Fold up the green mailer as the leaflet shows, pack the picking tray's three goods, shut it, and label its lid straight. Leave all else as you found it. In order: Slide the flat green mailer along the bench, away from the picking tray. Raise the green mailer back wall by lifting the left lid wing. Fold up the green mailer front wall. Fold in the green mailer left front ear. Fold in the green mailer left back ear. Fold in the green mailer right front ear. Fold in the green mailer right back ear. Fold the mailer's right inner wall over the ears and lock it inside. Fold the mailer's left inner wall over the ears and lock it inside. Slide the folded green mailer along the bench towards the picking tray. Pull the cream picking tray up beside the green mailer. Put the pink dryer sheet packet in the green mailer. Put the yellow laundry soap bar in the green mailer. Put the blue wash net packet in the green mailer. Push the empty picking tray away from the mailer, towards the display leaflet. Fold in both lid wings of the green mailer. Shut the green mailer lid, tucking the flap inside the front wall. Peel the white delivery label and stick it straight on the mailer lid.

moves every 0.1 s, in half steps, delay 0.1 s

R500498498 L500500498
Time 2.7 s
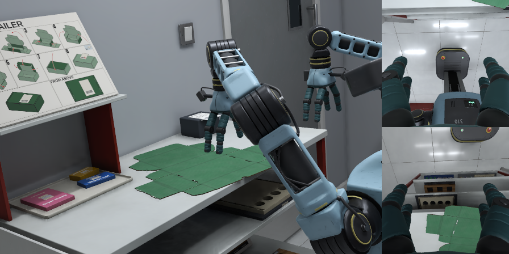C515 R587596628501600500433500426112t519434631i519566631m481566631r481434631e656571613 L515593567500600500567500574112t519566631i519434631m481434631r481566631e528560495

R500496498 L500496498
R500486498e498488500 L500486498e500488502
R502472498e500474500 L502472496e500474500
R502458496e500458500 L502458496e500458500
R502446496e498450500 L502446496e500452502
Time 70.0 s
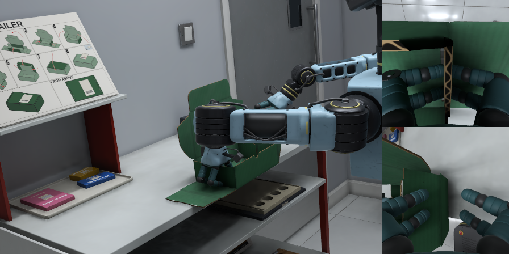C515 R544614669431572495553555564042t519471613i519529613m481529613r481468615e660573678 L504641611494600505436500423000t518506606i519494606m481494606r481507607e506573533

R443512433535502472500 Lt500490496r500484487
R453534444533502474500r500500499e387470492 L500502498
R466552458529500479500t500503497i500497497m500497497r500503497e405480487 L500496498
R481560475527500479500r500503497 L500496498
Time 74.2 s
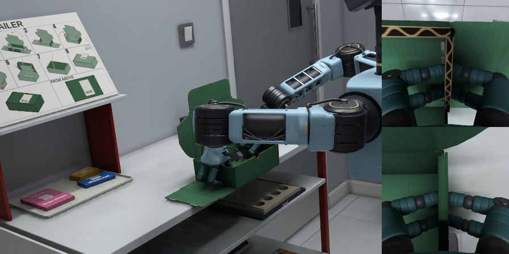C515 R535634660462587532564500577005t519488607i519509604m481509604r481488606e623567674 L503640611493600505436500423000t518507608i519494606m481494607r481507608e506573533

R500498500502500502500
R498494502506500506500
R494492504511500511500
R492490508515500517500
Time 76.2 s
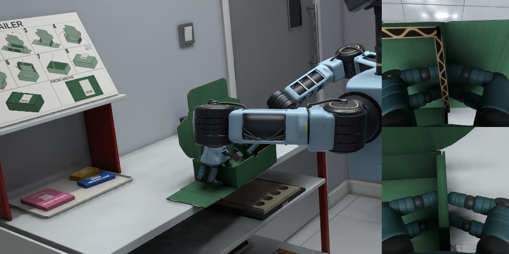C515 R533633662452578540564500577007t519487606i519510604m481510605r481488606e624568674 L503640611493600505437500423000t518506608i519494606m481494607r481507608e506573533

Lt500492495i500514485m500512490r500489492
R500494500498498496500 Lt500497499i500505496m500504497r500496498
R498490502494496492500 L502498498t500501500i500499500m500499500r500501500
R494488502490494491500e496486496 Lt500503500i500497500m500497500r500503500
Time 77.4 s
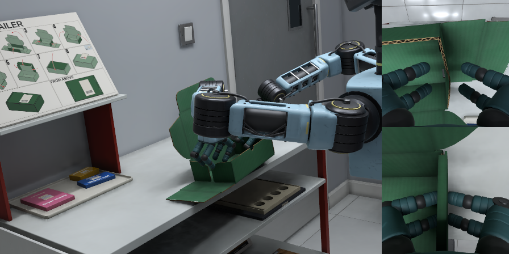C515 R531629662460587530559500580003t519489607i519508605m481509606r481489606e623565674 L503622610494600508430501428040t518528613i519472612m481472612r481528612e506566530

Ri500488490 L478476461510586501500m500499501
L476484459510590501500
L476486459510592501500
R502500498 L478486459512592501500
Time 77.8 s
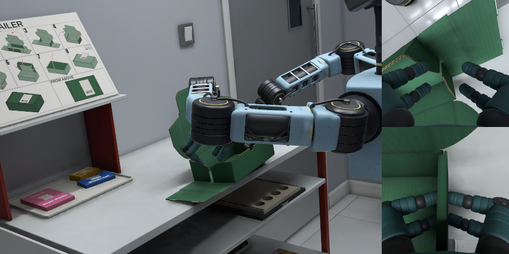C515 R531629662460587530559500580003t519489607i519508605m481509606r481489606e623565674 L498618603500599517402503479042t518529613i519471613m481471613r481529613e505568518

L478486461512592501500
L480488461512592501500
R502502498 L484492463512590501500
R502504500 L488496463514588507500
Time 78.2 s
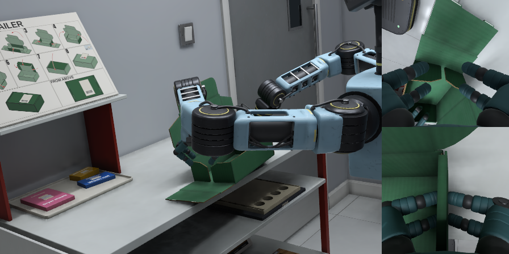C515 R531630662460587530559500580003t519489607i519508605m481509606r481489606e623565674 L495615596510597521406502535042t518529613i519471613m481471613r481529613e505571510

R502506500 L494500462521586513500
R502504500 L498502460531582522500
L502506460539576528500
L506510460546574532500
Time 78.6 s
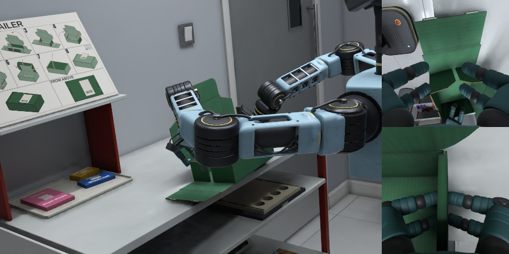C515 R531631662460587530559500580003t519489607i519508605m481509606r481489606e623565674 L494616590512594532436483575042t519529613i519471613m481471613r481529613e507574499

L510514457546572532500
L514518455548574532500
L514520451548572532500
L513522449548574532500
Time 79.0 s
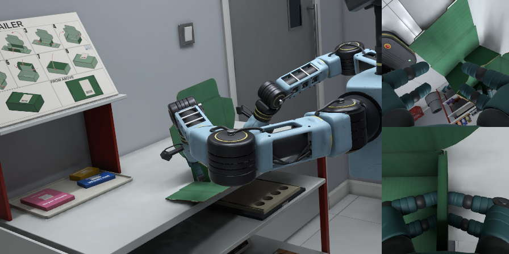C515 R531631662459587530560500580003t519489607i519508605m481509606r481489606e623565674 L495618584512586550473454585042t519529613i519471613m481471613r481529613e512577486

L511526445548572532500
L509532443548574532500
L505540446546570530500
L500556460537554522500
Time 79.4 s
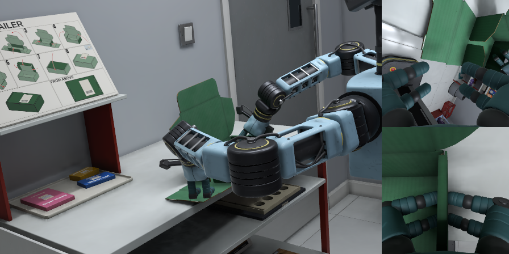C515 R531630662459586530560500580003t519489607i519508605m481509606r481489606e623565674 L497623575522572565520431569042t519529613i519471613m481471613r481529613e521579473

R502500500 L499572478525534513500
Rt500508494i500487488 L502578500514516505500
L507574520508506500500
L520548539
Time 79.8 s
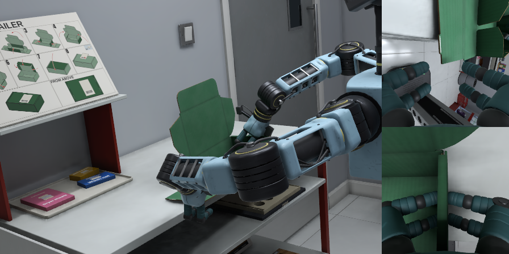C515 R531631662460587530560500580003t519489607i519508605m481509606r481489606e623565674 L497637572531564571538424552042t519529613i519471613m481471613r481529613e522581472

L531522553
L528500545
L520496529e487498515
hold
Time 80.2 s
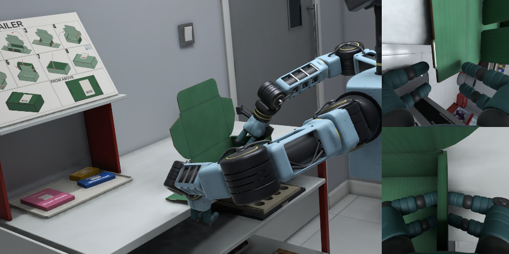C515 R531631662459587530560500580003t519489607i519508605m481509606r481489606e623565674 L501639580531563571538423552042t519529613i519471613m481471613r481529613e519583476

hold
hold
L502498500
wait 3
R504500500
L504498502
hold
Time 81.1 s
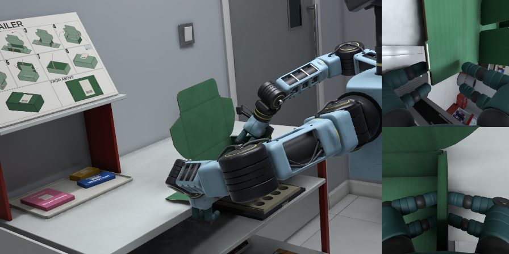C515 R531631662459586530560500580003t519489607i519508605m481509606r481489606e623566674 L501639580531563571538423552042t519529613i519471613m481471613r481529613e519582476

hold
hold
L502458504496500504500
L507416510492500506500
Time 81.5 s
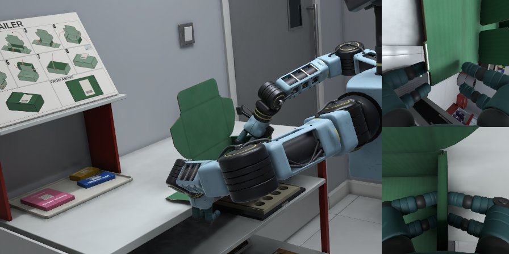C515 R531631662459586530560500580003t519489607i519508605m481509606r481489606e623566674 L502639581531563571538423552042t519529613i519471613m481471613r481529613e519582476

L513388521488500509500
R504498500 L522388533488500509500
L533396550488500509500
Rt500508495r500514487 L543406562489500511500
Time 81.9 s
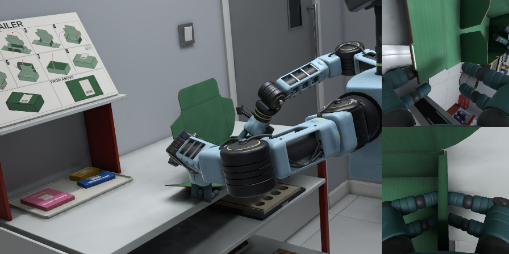C515 R531631662460587529560501580003t519489606i519508605m481509606r481489606e623566674 L504621584528569567541429557043t519529613i519470614m481471613r481529613e517579478

L552418575489500511500
L558432583489500511500
L565450593488502509500e457468596
R502498500i500486486r500514488 L567466591488500509500i500501499e463466600
